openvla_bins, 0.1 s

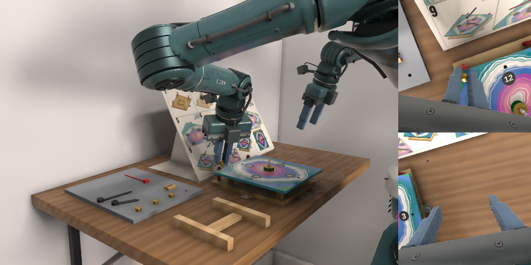R 320 -30 1101, -23 87 43, 65 -19 74, 76. L 56 67 952, -11 84 53, 95 -7 31, 12. Base. Camera 354, 0 -97 -23

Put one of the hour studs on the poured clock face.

128 128 128 128 128 128 176 140 126 135 128 130 129 0 128 128 128
